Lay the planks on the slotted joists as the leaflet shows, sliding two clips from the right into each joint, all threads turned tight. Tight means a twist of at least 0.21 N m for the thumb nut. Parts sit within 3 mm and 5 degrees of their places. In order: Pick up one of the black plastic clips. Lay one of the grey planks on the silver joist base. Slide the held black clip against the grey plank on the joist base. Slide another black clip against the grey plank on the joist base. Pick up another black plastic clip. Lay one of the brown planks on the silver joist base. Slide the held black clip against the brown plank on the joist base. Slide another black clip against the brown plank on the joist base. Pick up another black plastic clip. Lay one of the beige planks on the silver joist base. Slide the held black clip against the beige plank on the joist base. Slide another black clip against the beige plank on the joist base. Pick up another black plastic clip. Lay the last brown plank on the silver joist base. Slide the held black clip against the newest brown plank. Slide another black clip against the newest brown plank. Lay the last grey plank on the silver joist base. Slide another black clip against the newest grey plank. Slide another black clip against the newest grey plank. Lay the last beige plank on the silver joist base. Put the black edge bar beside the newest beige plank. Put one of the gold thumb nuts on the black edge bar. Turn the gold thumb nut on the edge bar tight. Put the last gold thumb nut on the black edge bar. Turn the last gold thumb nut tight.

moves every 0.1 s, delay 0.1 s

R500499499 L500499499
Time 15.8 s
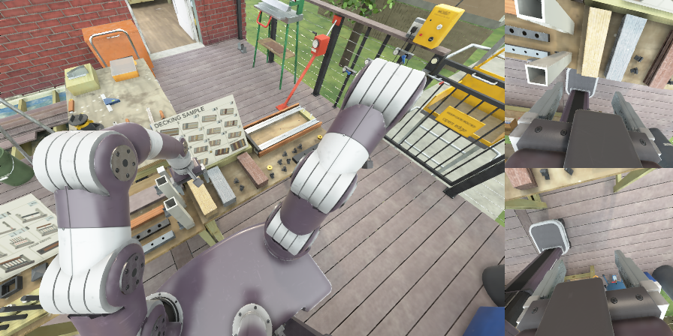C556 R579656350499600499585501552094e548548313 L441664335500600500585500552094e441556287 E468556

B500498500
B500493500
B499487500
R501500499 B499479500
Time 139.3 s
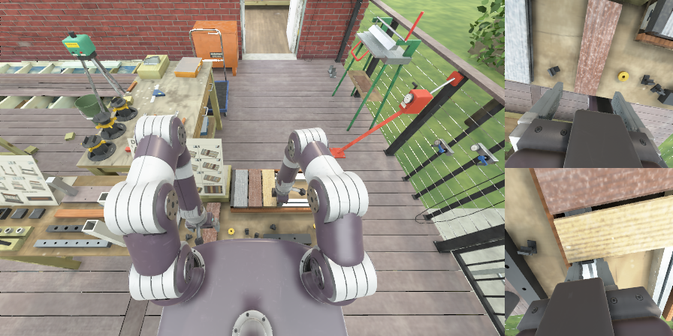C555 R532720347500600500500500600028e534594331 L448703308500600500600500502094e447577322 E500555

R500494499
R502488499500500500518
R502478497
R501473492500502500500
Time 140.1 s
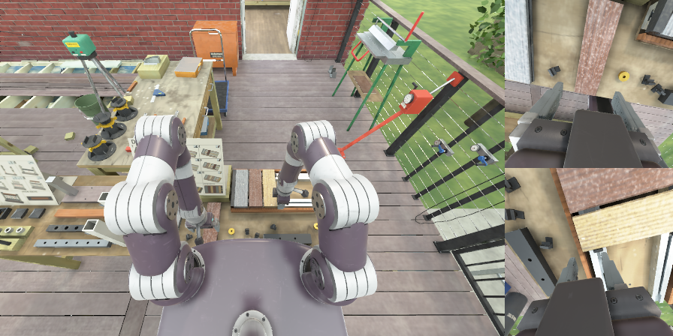C555 R531710337500600500511500599046e532583324 L448703308500600500600500502094e447577323 E500555

R489503451499517500500
R491504457500515500500
R494510470500510501500
R497515484500505501500
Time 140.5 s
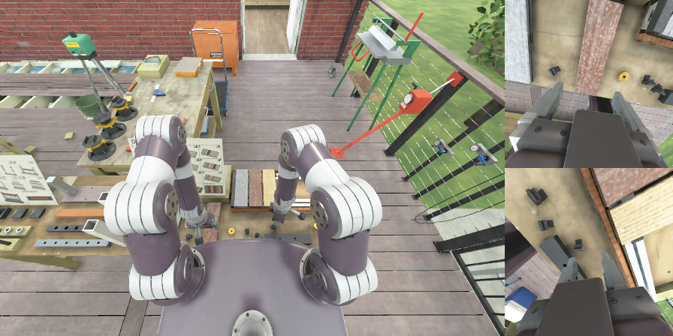C555 R527711319501600500533499594046e525585321 L448703308500600500600500502094e448577323 E500555

R499512493
hold
R500500499500500500500
hold
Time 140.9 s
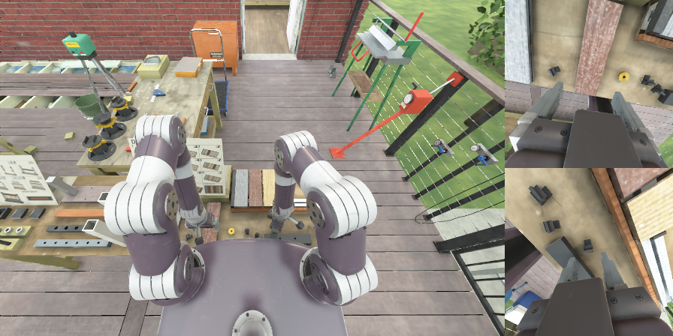C555 R526716316500600500536500593046e524589321 L448703308500600500600500502094e447577322 E500555

hold
hold
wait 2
R501499499
hold
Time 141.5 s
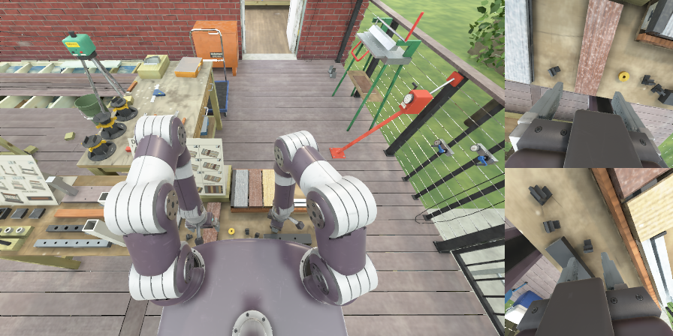C555 R526715316500600500536500593046e524589321 L448703308500600500600500502094e447577323 E500555

R501499500
hold
hold
hold
Re498501507 L500510500500501500490e499500500
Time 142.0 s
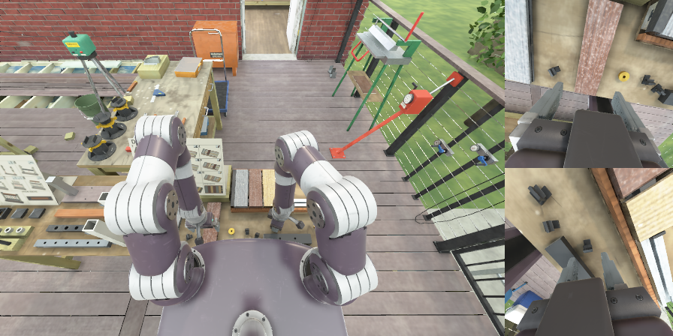C555 R526715317500600500536500593046e524588321 L448703308500600500600500502094e447577323 E500555

R501501499500500500479 L500522501
R501507498500501500500 L500535502500501500500e499540521
R502513499e499507504 L501542503500502500500e499548526
R502518499500501500500 L501540502
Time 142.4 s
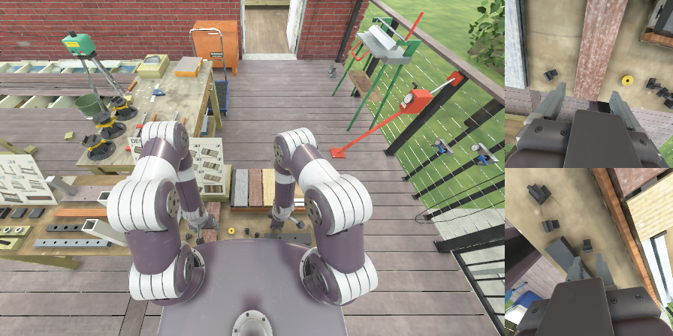C555 R526717317500600500537500593025e524591324 L448713309500600499600500501084e447591329 E500555

R502519499 L500532501
R501516498500501500500 L500523499
R501514498 L500520498
R500508499 L501511499
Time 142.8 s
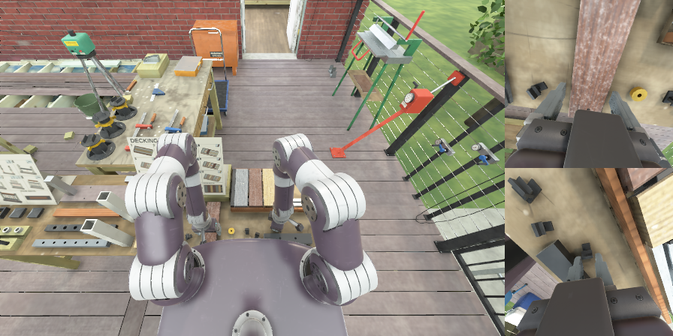C555 R527723316500600500538500593025e524597325 L448725309500600499600500499084e447602332 E500555

hold
L500499500
R501499499500500500475 L500499499500500500460
L500500499500500500460
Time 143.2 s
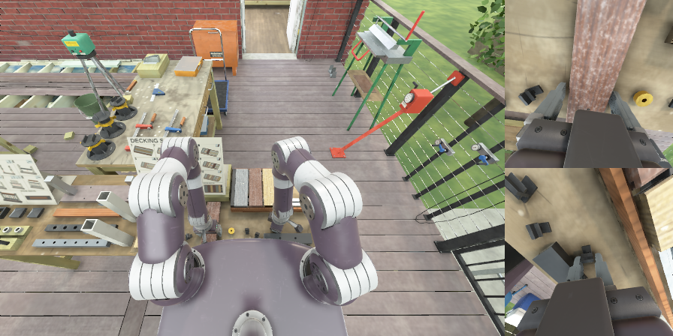C555 R527725316500600500538500593025e524598326 L448727309500600500600500499084e447603332 E500555

L501500499500500500460
L500499499500500500490
L500499499500500500490
L500499500500500500490
hold
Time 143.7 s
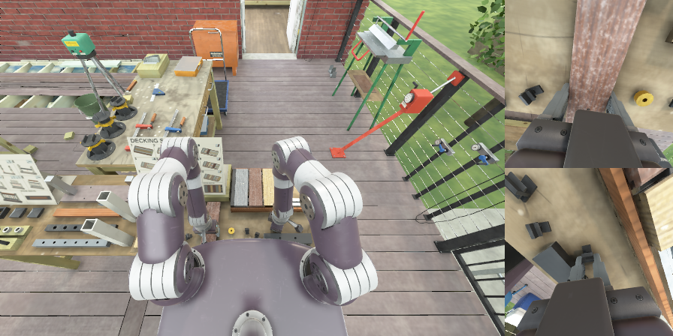C555 R527724316500600500538500593019e524598326 L448727309500600500600500499068e447603332 E500555

hold
L501500499
hold
hold
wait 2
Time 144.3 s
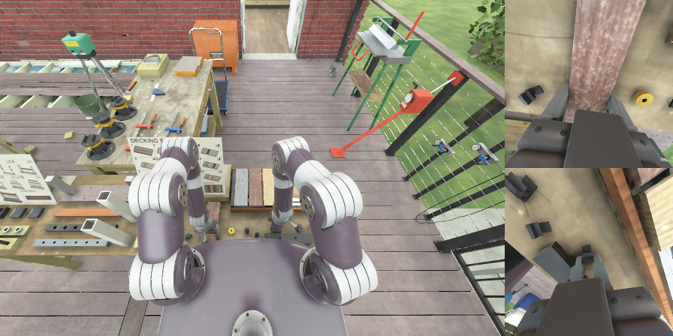C555 R527724316500600500538500593019e524598326 L448727310500600500600500499068e447603332 E500555

hold
L501500499
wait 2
R500488500 L501488499
R501474500 L501474499
R504461502500499500500 L502459499
R510457506500498500500 L506452498
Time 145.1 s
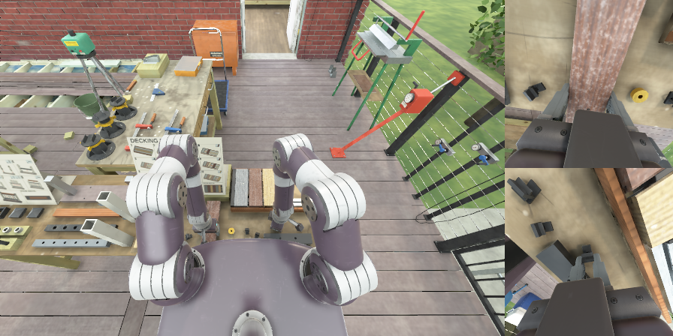C555 R527718316500600500538500593019e525588323 L449720309500600499600500499068e448593329 E500555

R522466517500497500500 L520460500
R533481528500495500500 L536476502
R541493536499494500500 L549489506
R544498538500493499500e539500513 L556496508
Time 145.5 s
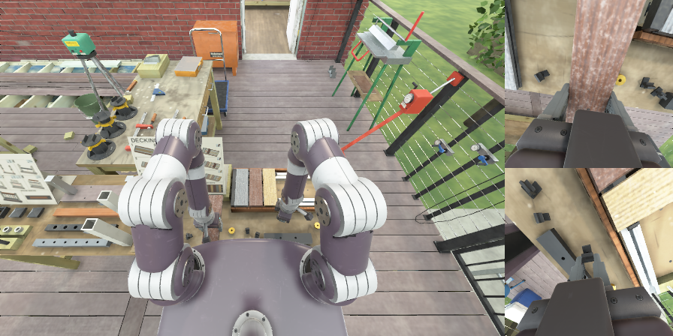C555 R537706326499600500532500595019e540579325 L458707310499600499600501500068e465581325 E500555

R543499538500493499500e537503510 L558498510501500499500
R542498539501493499500e534505507 L557499511
R542498538500493500500e532507504 L555499514
R542498538501493500500 L554498519
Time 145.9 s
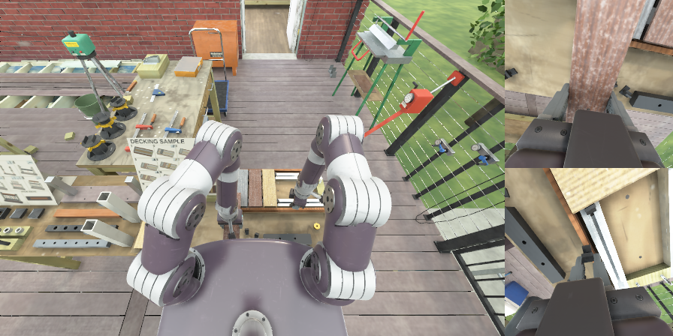C555 R554707341500600499523501597019e554581327 L481707314499600499600501500068e485580317 E500555

R543499538501493499500 L553498523
R543499539500493499500 L552498527
R543499538500493499500 L551498529
R542499538501493499500 L550498530
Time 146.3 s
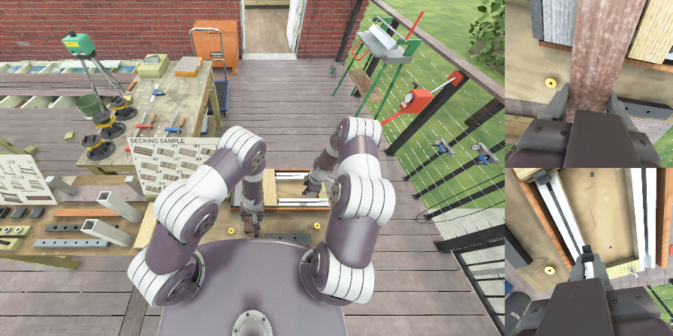C555 R571706357499600499513501599019e564586329 L502707324499600499600501500068e495581314 E500555

R541499537501493499500 L549498530
R540499536501493499500 L548498530
R533499530500494499500 L548498530
R524499522500496499500 L547497529
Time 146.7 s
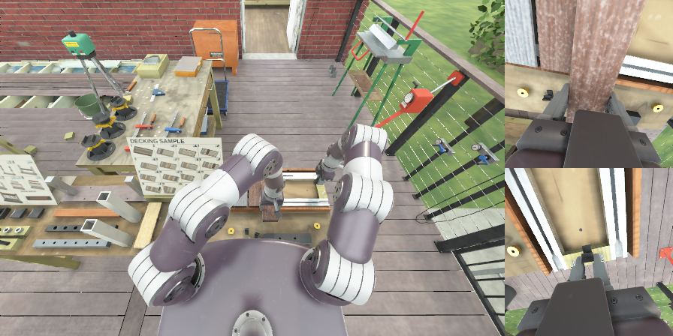C555 R588706372499600499503501600019e572596332 L522707337499600499600501500068e501589314 E500555

R513499511 L539497524
L528497517
R499498499 L514498509
hold
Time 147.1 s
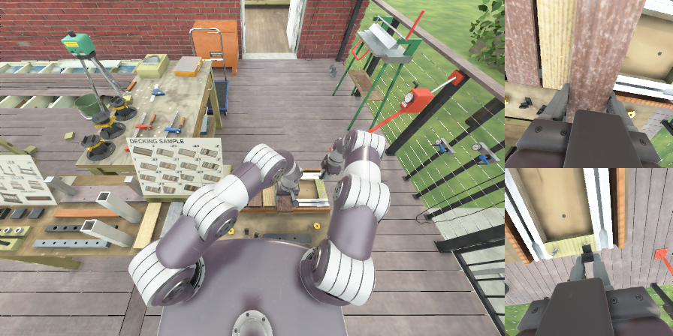C555 R592707377500600499500501600019e573599332 L537707345499600499600501500068e505596314 E500555

hold
hold
hold
hold
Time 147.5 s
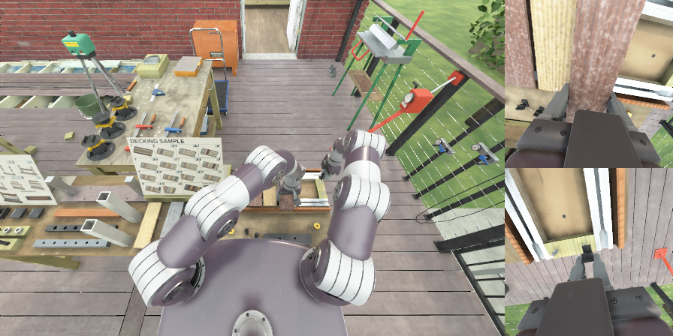C555 R593707377500600499500501600019e573599332 L538707346500600499600500500068e505596314 E500555

hold
R498498499 L498497500
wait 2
L499498499
hold
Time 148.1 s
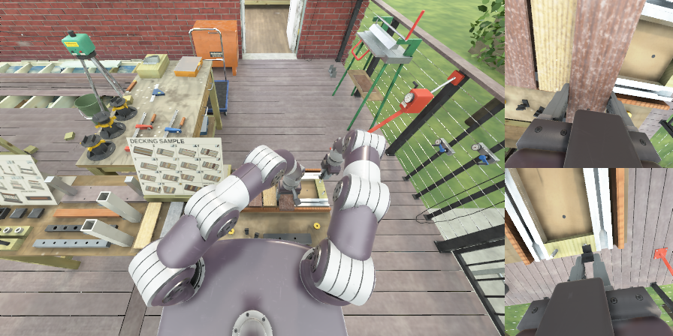C555 R592706377500600499500501600019e573599332 L537707346500600499600500500068e505596314 E500555

B504499500
B513495500
B523492500
R500501502 L500500503501500500500 B525491500
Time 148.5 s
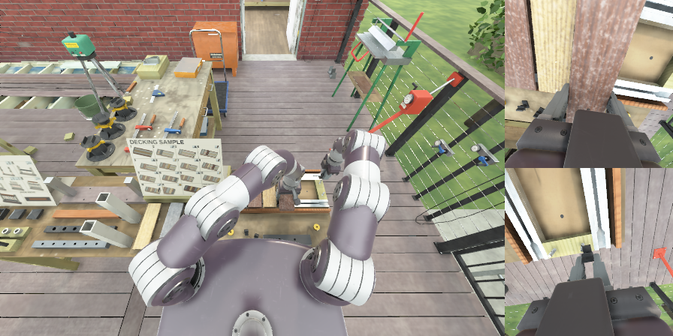C555 R593706378500600500500500600019e574599335 L538707348500600500600500500068e506597317 E500555

B517495500
hold
hold
hold
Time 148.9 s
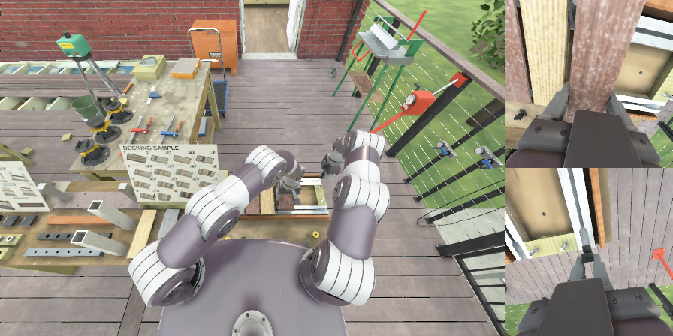C555 R592707377500600499500501600019e573599331 L537708346500600499600500500068e505597313 E500555

L500496495
hold
hold
hold
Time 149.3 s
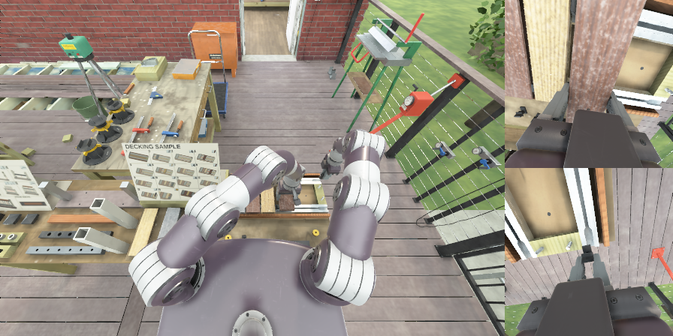C555 R593706378500600499500501600019e574599333 L538707347500600500600500500068e505597316 E500555

hold
hold
R500506500 L500507501
R500513502 L500516503
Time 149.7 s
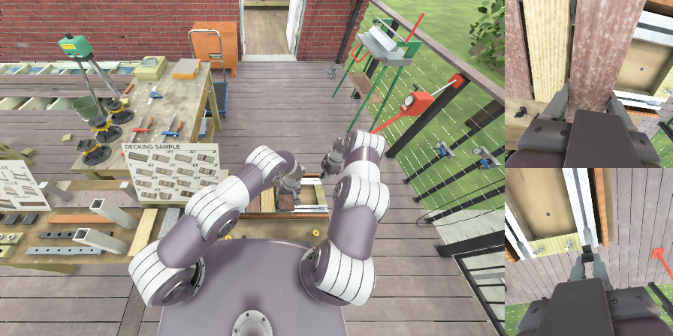C555 R593707378500600499500501600019e574600334 L538708347500600500600500500068e505598316 E500555

R501516502501500500500 L500522503
R500514502 L500521502
R500511501 L499518500
R499508500 L499515500500499500510
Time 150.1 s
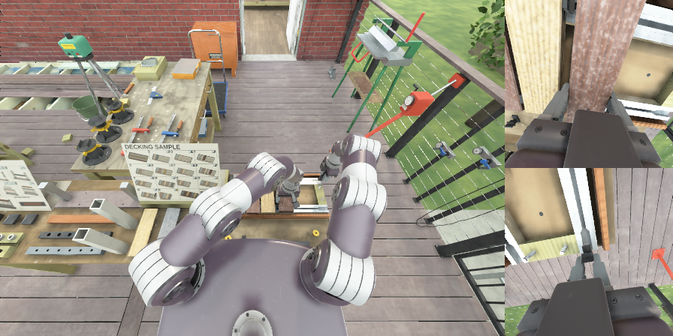C555 R593713378500600500500500600019e574606334 L538717348500600500600500500068e506606317 E500555

R499505500 L499508501500499500507
L498503500
R499500500
L499499500
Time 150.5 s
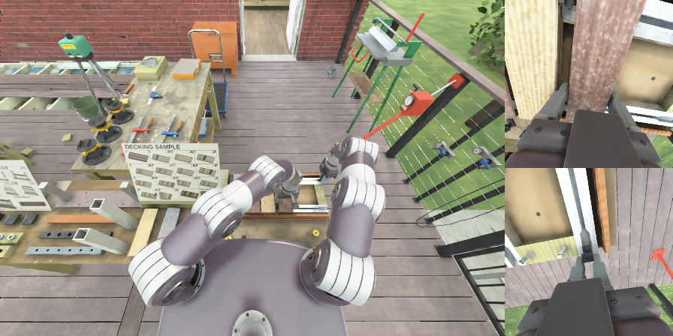C555 R593715379500600500500500600019e574607334 L538719348499600500600501501075e506609317 E500555

L499496506500501503500
L499492511500501507500
L499490515500500511500
L499489516500500512500
